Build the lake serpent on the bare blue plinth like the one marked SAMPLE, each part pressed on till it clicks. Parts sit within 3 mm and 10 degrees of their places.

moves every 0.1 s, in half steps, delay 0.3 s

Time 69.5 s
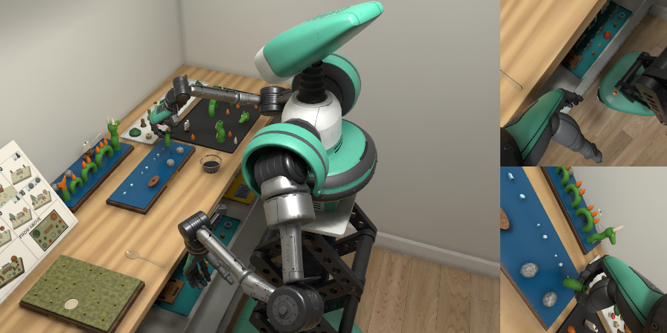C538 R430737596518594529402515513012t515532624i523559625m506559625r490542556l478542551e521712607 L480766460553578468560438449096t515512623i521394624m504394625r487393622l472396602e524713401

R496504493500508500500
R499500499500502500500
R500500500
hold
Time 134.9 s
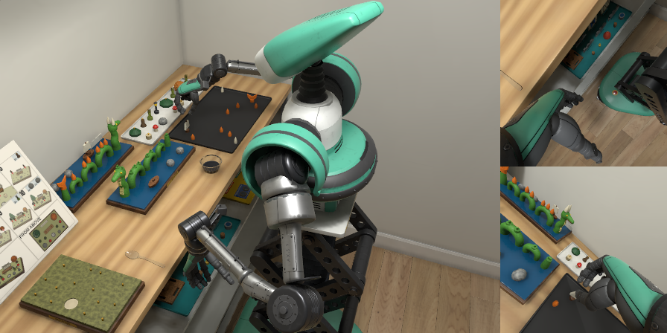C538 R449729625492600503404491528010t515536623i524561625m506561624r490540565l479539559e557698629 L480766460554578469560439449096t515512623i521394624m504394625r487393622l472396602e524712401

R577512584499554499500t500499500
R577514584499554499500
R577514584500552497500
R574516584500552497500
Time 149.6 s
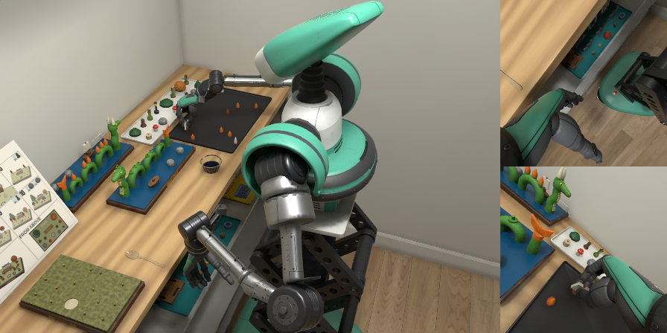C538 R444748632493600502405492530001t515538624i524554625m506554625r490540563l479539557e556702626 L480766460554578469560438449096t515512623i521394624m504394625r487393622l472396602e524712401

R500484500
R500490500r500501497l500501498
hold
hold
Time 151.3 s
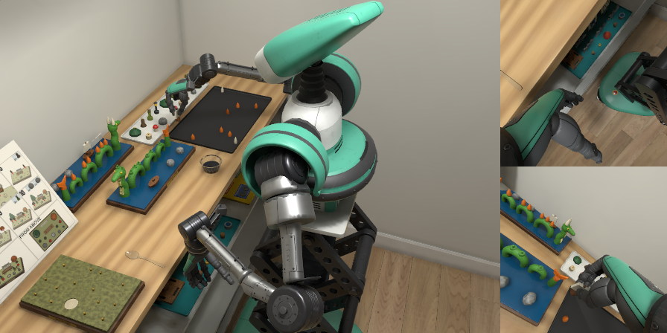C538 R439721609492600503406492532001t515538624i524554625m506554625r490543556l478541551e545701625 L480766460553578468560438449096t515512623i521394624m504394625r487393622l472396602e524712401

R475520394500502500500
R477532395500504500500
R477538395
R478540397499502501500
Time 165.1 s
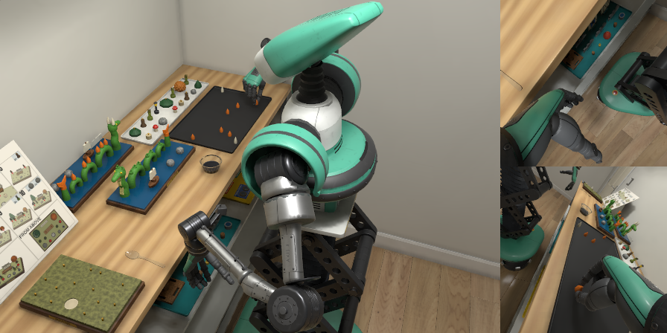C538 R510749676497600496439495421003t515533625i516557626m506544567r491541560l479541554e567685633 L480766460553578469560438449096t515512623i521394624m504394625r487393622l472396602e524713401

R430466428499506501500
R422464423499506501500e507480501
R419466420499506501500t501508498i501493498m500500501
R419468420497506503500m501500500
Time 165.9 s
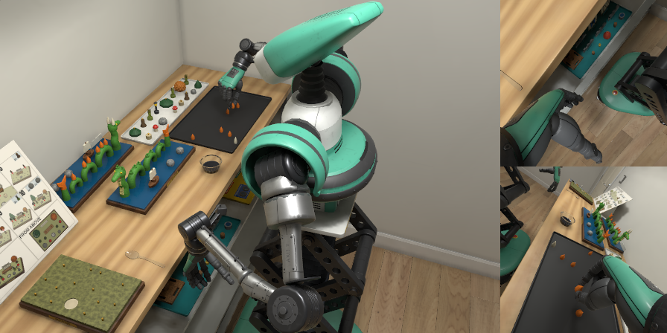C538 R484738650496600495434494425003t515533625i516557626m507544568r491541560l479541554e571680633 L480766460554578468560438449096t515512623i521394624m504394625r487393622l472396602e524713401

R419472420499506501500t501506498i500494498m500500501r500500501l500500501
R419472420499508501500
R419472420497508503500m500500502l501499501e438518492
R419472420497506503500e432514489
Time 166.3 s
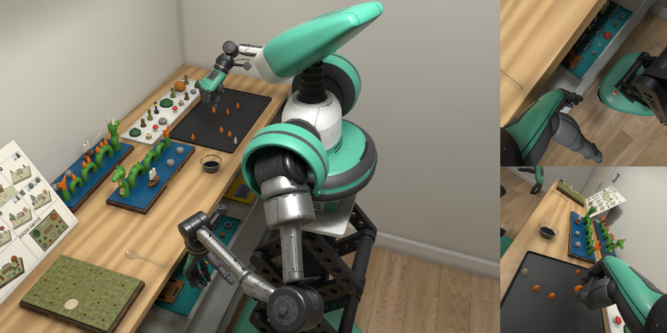C538 R466732633496600494431493428003t515533625i516557626m507544566r490542558l478541553e563685633 L480766460553578468560438449096t515512623i521394624m504394625r487393622l472396602e524713401

R420478418499506501500t501507499i501493498
R419488417499506501500t501508498i501492497m500500499
R419498420499506501500r500500499l500501499
R425508426500506503500t502509497i502491497m500500498r500501499
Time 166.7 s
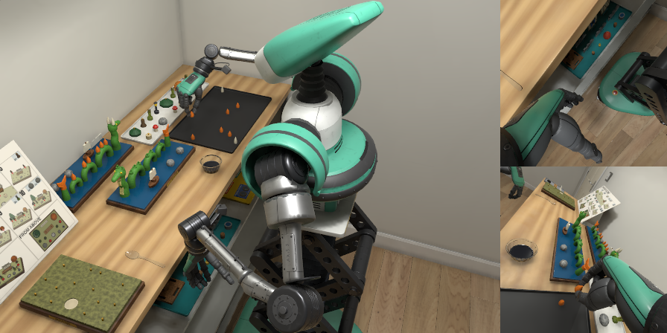C538 R448726615495600493427491432003t515533625i516557626m507544568r490541560l479540554e549690631 L480766460553578468560438449096t515512623i521394624m504394625r487393622l472396602e524712401

R439516440500506503500m500500498r500501498l500501499
R454522455t501509498l500500499
R476524476499502501500i501491497m500500499
R490518490t501507498i501492497
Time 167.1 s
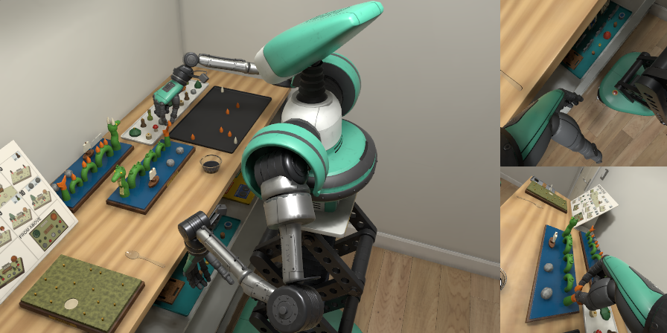C538 R431725597494600493424491435002t515533625i516557626m507544567r490542559l478541554e532694625 L480766460553578468560438449096t515512623i521394624m504394625r487393622l472396602e524712401

R499510499t501506498i501492498
Ri501494498m500500501r500500501l501500501
R500500500501502501500m500500502r500499502
Rl501499502
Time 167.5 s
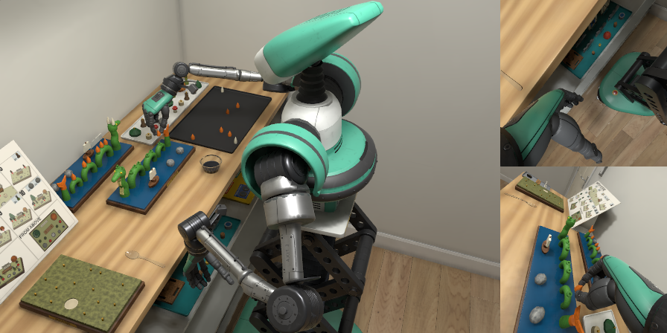C538 R424730591494599492423490437002t515534625i516557626m507544565r490542558l478541553e526696621 L480766460553578469560438449096t515512623i521394624m504394625r487393622l472396602e524712401

R500500500500500500500t500506499
hold
hold
R501500501497500506500
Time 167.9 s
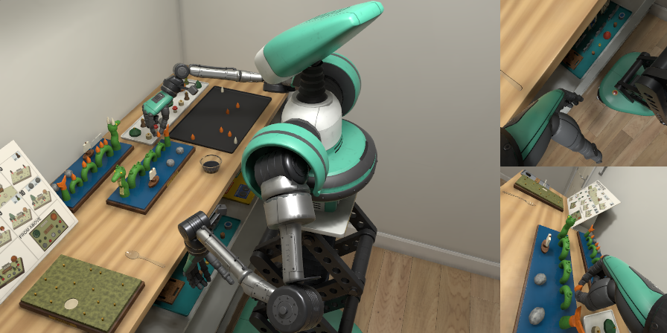C538 R424730591493599493423490438002t516533624i516557626m507544567r490541559l479541554e527696621 L480766460554578469560438449096t515512623i521394624m504394625r487393622l472396602e524712401

R503504503494500509500
R504514504493500510500
R504524504493500510500
R503528503496500507500e514510503
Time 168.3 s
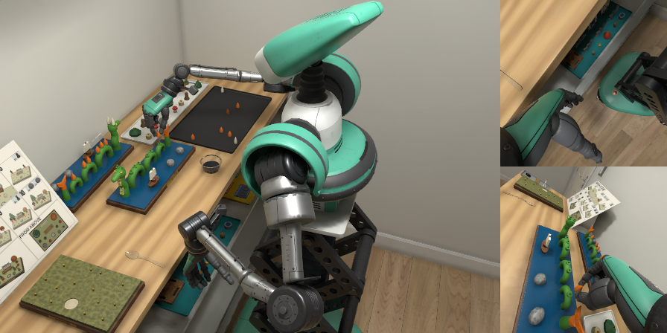C538 R424730591491599492423488437003t515533625i517557626m507544567r490541560l479540555e527697621 L480766460554578469560438449096t515512623i521394624m504394625r487393622l472396602e524712401

R500526500
R500522500
R501518499
R500514500t502506498m500500501r500500501
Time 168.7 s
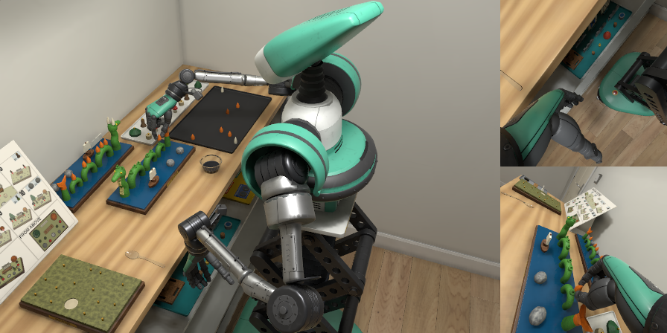C538 R424735591485598487424480438003t515533625i517557626m507544567r490541560l479540555e531700622 L480766460553578469560439449096t515512623i521394624m504394625r487393622l472396602e524712401

R500512500
hold
R501510501
Ri500492498r500500499
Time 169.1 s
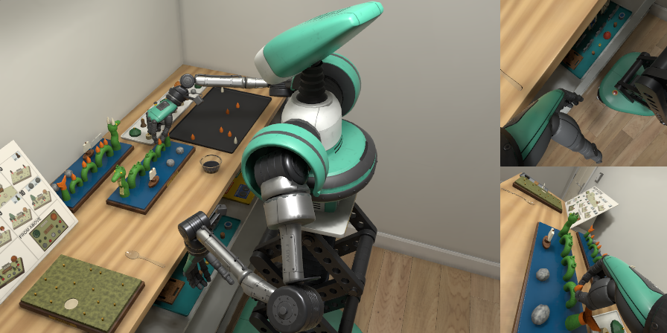C538 R424738591485598487424480438002t515534625i516558626m507544567r490541560l479540555e531701621 L480766460553578469560439449096t515512623i521394624m504394625r487393622l472396602e524713401

R500506500t501506499i501491498m500500499l500501499
R500500500t501506499i501490497m500500498r500501498
R500492500t501507499i502490497l500501498
R500492500m500500498r500501498
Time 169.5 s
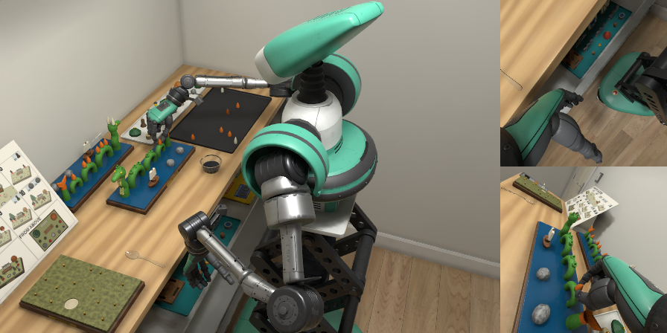C538 R424739591484598487424480438002t516534624i516558626m507544568r490541561l479540555e532701621 L480766460553578469560439449096t515512623i521394624m504394625r487393622l472396602e524713401

R501494501t501507498
Rt501505499i501493498m499500500r499500500
Rm500500501r500499501l500499501
R500496500m500500502r500499502
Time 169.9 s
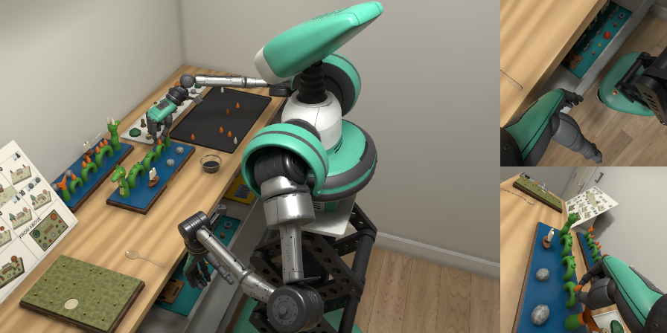C538 R424738591485598487424480438002t516534625i516557626m507544566r490542558l479541553e531701622 L480766460554578469560438449096t515512623i521394624m504394625r487393622l472396602e524713401

Rl500499502
Ri500495498l500500501
R501500499t500502500i500499500m500500499r500500499l500500499
R501502499t500499500i500501500
Rt500499500i500502500
R500502500t500498500i500502500
R500502500t500497500i500503500
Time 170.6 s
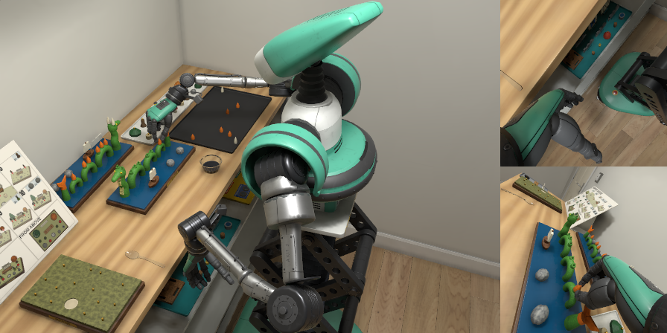C538 R424738591485598487424480438002t516533625i516557626m507544567r490541560l478540554e531701622 L480766460554578469560438449096t515512623i521394624m504394625r487393622l472396602e524713401

Rt500495500i499507500m500500501r500500501l500500501
Rt500498499i499505499m500500502r500499504l501499502
R500498500t500500499m500501504r500499504l501498503
R500490500r500500504l501499503
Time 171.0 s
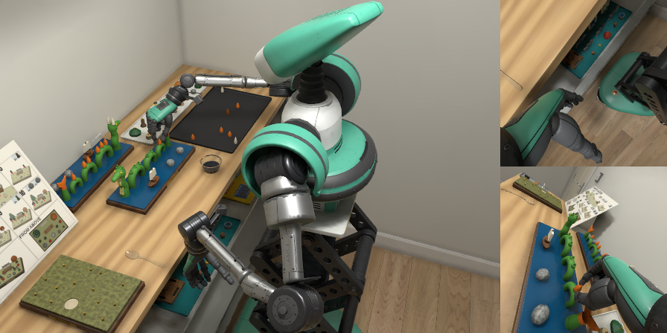C538 R424738591485598487424480438007t515530625i516560626m507544566r490541559l478540553e531701621 L480766460554578469560438449096t515512623i521394624m504394625r487393622l472396602e524713401

R500480500m500500502r500500503
R501460501i500499500m500500502l500500502
R503446503r500500502
R511444514m499500502l500500502
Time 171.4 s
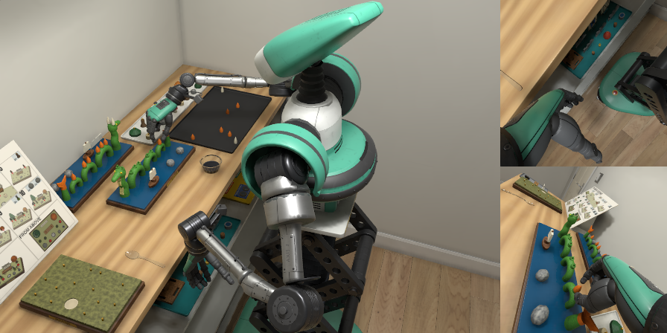C538 R424737591485598487424480438010t515529624i515564625m507545570r490540564l479538557e531700622 L480766460554578469560438449096t515512623i521394624m504394625r487393622l472396602e524713401

R523450531501502499500t500497500i500503500
R540468551501506499500l500501501
R554486568501508496500m500499501
R564502580501508496500e568478528
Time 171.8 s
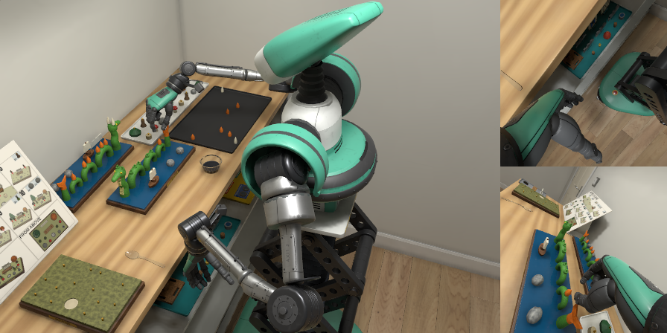C538 R426726594485598488424480438010t515529624i515564625m506545572r490540566l479538559e532697623 L480766460554578469560438449096t515512623i521394624m504394625r487393622l472396602e524713401

R567510586503508497500m500499501e574474525
R570516589501508496500
R568516587501508496500
R568520587503508494500
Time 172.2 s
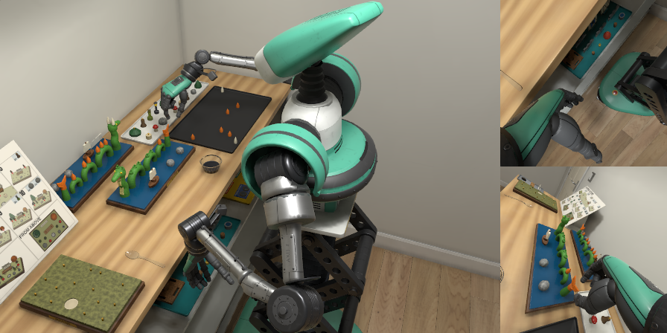C538 R438724609486599490420483443014t515527624i516567625m506544573r490540566l478539560e543693629 L480766460554578469560438449096t515512623i521394624m504394625r487393622l472396602e524713401

R568522587503508494500
R567524586501508496500
R567526586501508496500
R567528586503508494500
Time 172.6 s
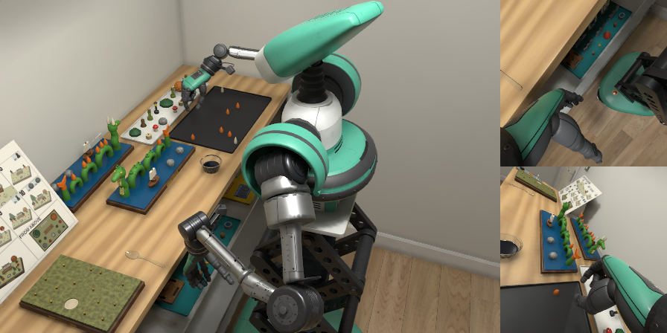C538 R453728628488599493416486448013t515527624i516567625m506544574r490540566l478539560e558688632 L480766460554578469560438449096t515512623i521394624m504394625r487393622l472396602e524712401

R567530586504508496500
R567532586503508497500
R566534584501508496500
R564536583501508496500
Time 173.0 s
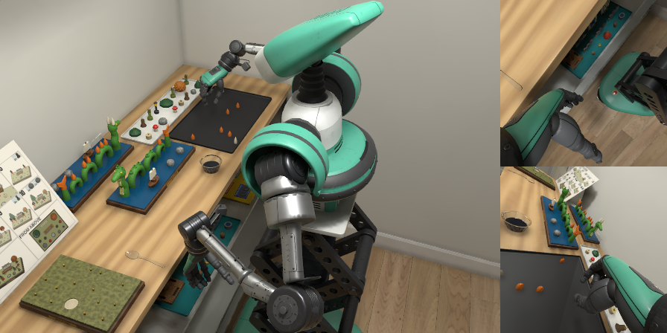C538 R468734648491599495412489453013t515527624i516567625m506544574r490540566l478539560e569682633 L480766460554578469560439449096t515512623i521394624m504394625r487393622l472396602e524712401

R563538582501508496500
R554538570501508496500e499502499
R541534552501506496500
R526524534503504497500
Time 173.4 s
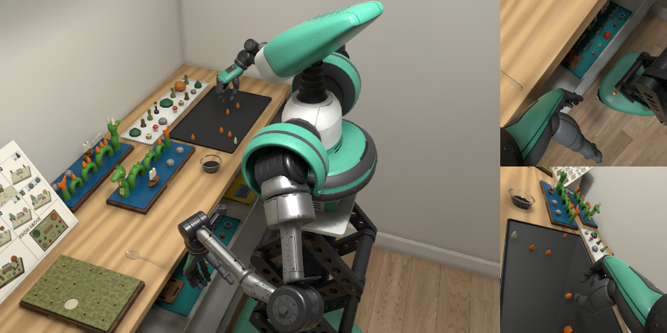C538 R483741666492600496409492458013t515527624i516567625m506544574r490540566l478539560e573679633 L480766460554578469560439449096t515512623i521394624m504394625r487393622l472396602e524712401

R513516515
R506506506
R501502501
hold
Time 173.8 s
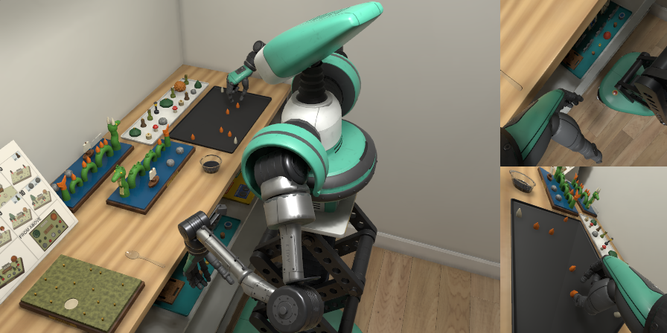C538 R491748676494600497408494462013t515527624i516567625m506544574r490540566l478539560e572681633 L480766460553578469560439449096t515512623i521394624m504394625r487393622l472396602e524713401

hold
R500504500
R500512500
R500520500501500499500
R500524500
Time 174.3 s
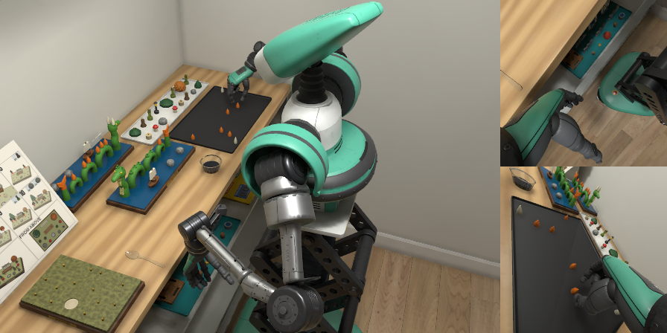C538 R491748677494600498408494462013t515527624i516567625m506544574r490540566l478539560e571682633 L480766460553578469560438449096t515512623i521394624m504394625r487393622l472396602e524713401

R500518500
R500512500
hold
hold
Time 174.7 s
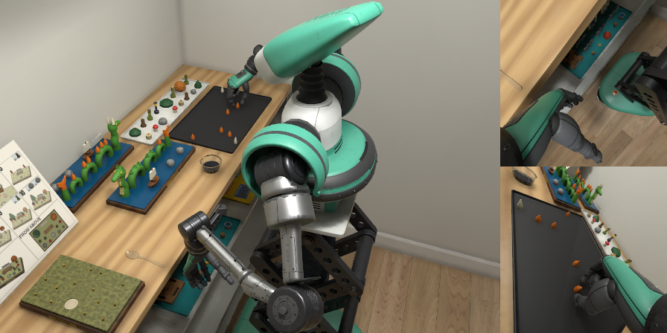C538 R491753677495600498408495462013t515527624i516567625m506544574r490540566l478539560e570683633 L480766460553578469560438449096t515512623i521394624m504394625r487393622l472396602e524713401

Rt500502500i500498500
Rt500504500i500496500
Ri500496500
Rt500505500i500496500
Rt500504500i500495500
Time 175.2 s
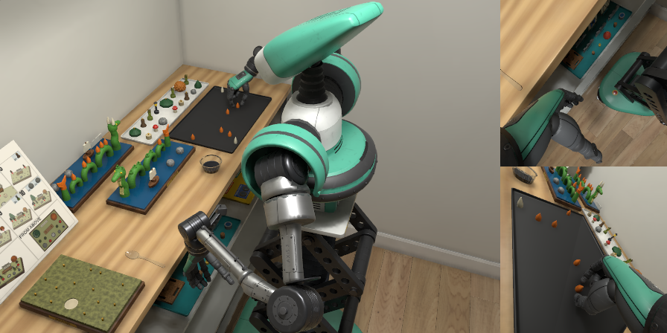C538 R491754677495600498408495462012t515527624i516566625m506544574r490540566l478539560e570684632 L480766460553578469560439449096t515512623i521394624m504394625r487393622l472396602e524713401

Rt500504500i500495500
Rt499505500i500495500
hold
Rt500504499i501496499
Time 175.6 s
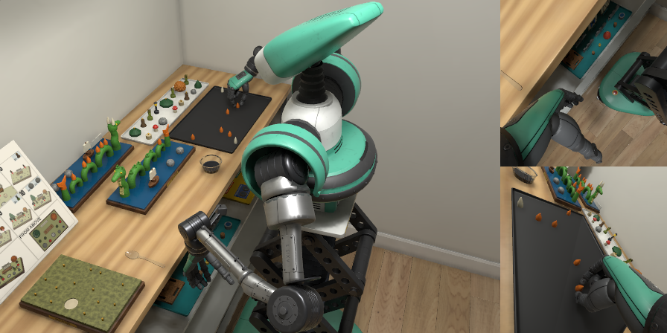C538 R491754677495600498408495462005t515532624i516560626m506543574r490540566l478539560e570684632 L480766460553578469560439449096t515512623i521394624m504394625r487393622l472396602e524713401

Rt501507497i502493497m500500497r500500497l501500497
Ri501493497
Rt501509498i501492498m500500497r500500497
Rm500500497r500500497l500500498
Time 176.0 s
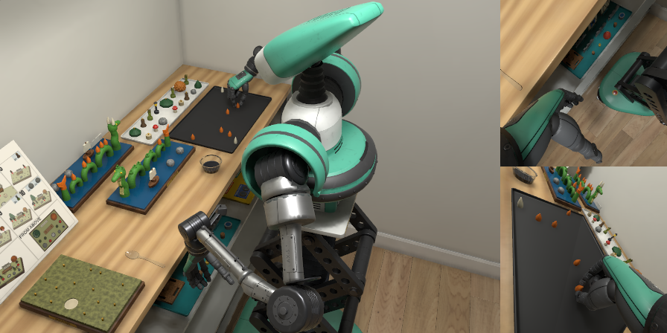C538 R491753677495600498408495462003t515533625i516558626m506544574r490540566l478539559e570684632 L480766460553578469560439449096t515512623i521394624m504394625r487393622l472396602e524713401

R500498500m500500497l500500498
R500494500m500500497r500500497l500501498
R500488500
R500484500t501507498i501494498m500500497r500501498l500501498
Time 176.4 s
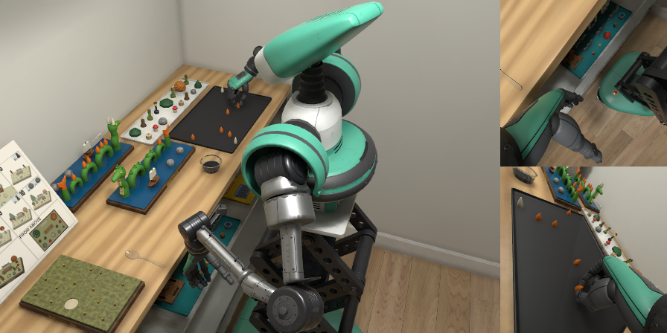C538 R491753677495600498408495462003t515533625i516557626m506544569r490540562l479539556e570684632 L480766460553578469560439449096t515512623i521394624m504394625r487393622l472396602e524713401

R500482500m500500498
R500484500t501506498m501500500r499501500l501500500
R500490500i500494498m500500501l500500501
Rm500500502r500500501
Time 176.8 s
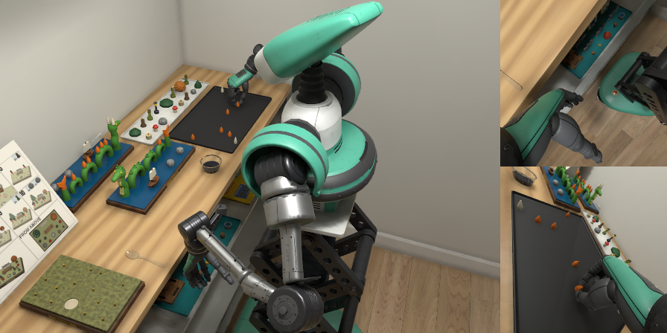C538 R491751677495600498408495462003t515533625i516558626m506544566r490541559l479540553e571683633 L480766460553578469560438449096t515512623i521394624m504394625r487393622l472396602e524713401

Rt501506499r500500501l500500501
hold
R499498499
R491492489
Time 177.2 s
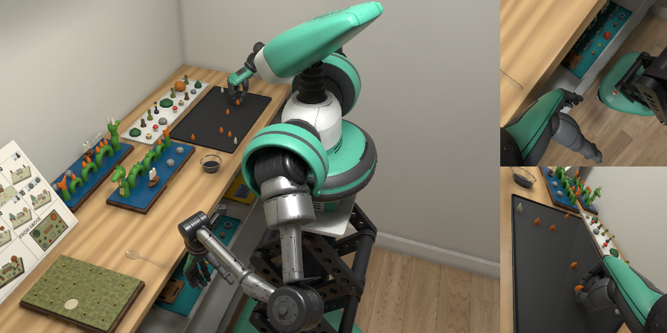C538 R491749677495600498408495462003t515533624i516558626m506544567r490541560l478541554e571682633 L480766460553578469560438449096t515512623i521394624m504394625r487393622l472396602e524713401

R483486475
R469478455
R454470438
R444466423499500501500
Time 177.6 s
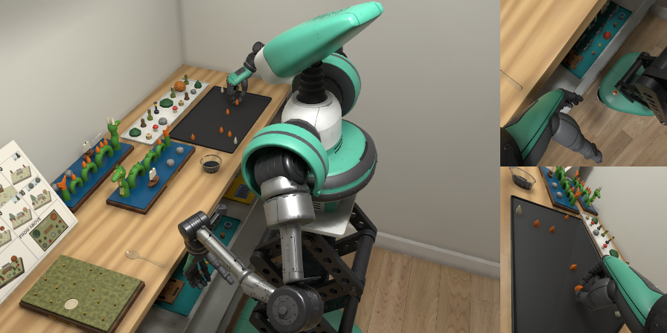C538 R490748675495600498408495462003t515533625i516558626m506544568r490541560l478540555e571682633 L480766460553578469560438449096t515512623i521394624m504394625r487393622l472396602e524713401

R437464413499498501500
R434464410
R436466408
R436468408499500501500
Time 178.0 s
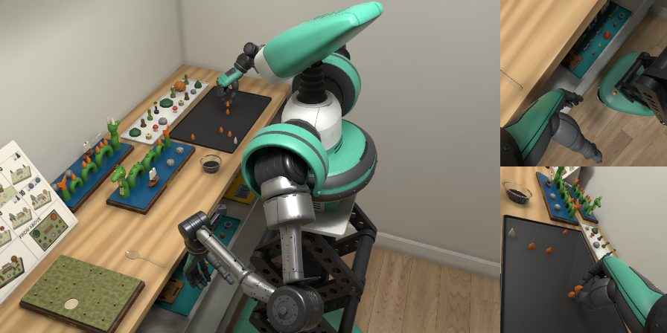C538 R480742661495600498408495462003t515533625i516558626m506544568r490541560l478540555e574678633 L480766460553578468560438449096t515512623i521394624m504394625r487393622l472396602e524713401

R434468410
R434466410
R434466410499498504500e453522499
R436468408
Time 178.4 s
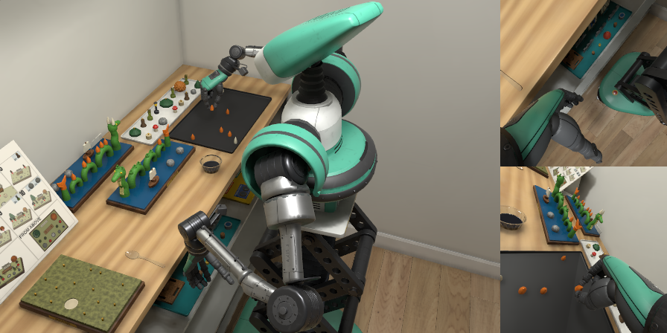C538 R465735641495600498408494461003t515533625i516558626m506544568r490541560l478540555e570680633 L480766460553578468560438449096t515512623i521394624m504394625r487393622l472396602e524713401

R436468408
R434472410
R434474410499500501500
R434486407
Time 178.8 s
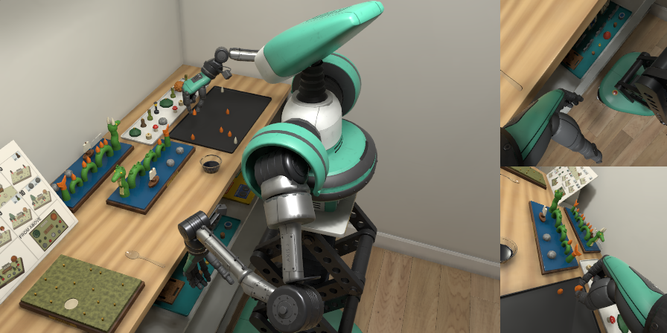C538 R451728621493600497409493460003t515533625i516558626m506544568r490541560l478540555e560686633 L480766460553578468560438449096t515512623i521394624m504394625r487393622l472396602e524712401

R433498408
R434512410
R437522410500498503500e429520466
R443528421t501507498
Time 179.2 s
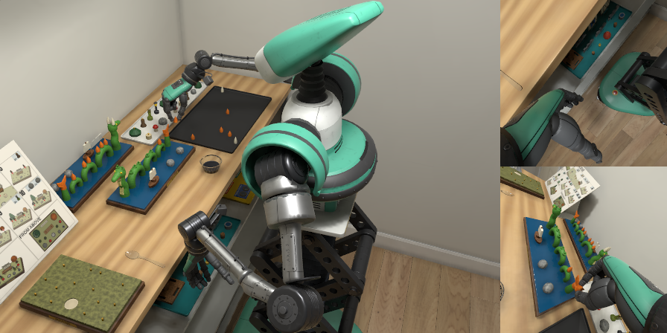C538 R436724601493600496409492460003t515533625i516558626m506544568r490541560l478540555e544692629 L480766460553578468560438449096t515512623i521394624m504394625r487393622l472396602e524712401

R453528434499500501500t501508498i501493498
R467522454i501492498m500500499r500501499l500500499
R481516473500500503500t501509497m500500498r500501498
R493508490i501491497l500500498
